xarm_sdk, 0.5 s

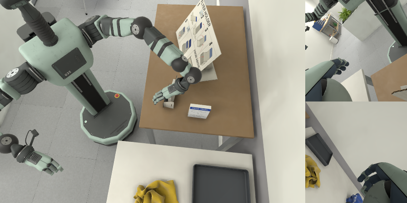R 500 -312 310, 47 1 -88, 80 43 42, 28, tips 13 12 91, 13 68 91, 5 37 62, -8 34 55. L 557 242 228, 0 -1 -100, 50 86 -1, 81, tips 12 32 89, 18 -110 89, 3 -111 91, -11 -111 88. Base. Camera 849 -59 1110, -34 24 -91, 68 73 -7
right.set_servo_cartesian([499.7, -311.8, 310.4, 154.4, 11.2, 112.8])
right.set_gripper_position(293)
right.move_thumb(12.5, 11.6, 90.6)
right.move_index(13.1, 67.5, 91.2)
right.move_middle(5.2, 36.5, 62.2)
right.move_ring(-8.3, 33.8, 55.4)
left.set_servo_cartesian([556.7, 242.3, 227.5, -179.6, 0.1, 149.8])
left.set_gripper_position(850)
left.move_thumb(12.2, 31.6, 89.2)
left.move_index(18.0, -110.5, 89.3)
left.move_middle(3.5, -111.1, 90.6)
left.move_ring(-10.6, -110.8, 87.7)
base.move(0.0, 0.0, 0.0)

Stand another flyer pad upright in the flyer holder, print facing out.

right.set_servo_cartesian([500.0, -311.7, 310.3, 154.4, 11.2, 112.8])
right.move_thumb(12.6, 11.7, 90.6)
right.move_index(13.2, 68.1, 91.0)
right.move_middle(5.2, 36.7, 62.4)
right.move_ring(-8.3, 33.9, 55.9)
left.set_servo_cartesian([573.5, 256.3, 224.6, -179.6, -0.2, 171.1])
left.move_index(18.1, -110.5, 89.4)
left.move_middle(3.6, -111.7, 90.5)
left.move_ring(-10.6, -110.8, 87.8)
base.move(-0.1, 0.0, 0.0)
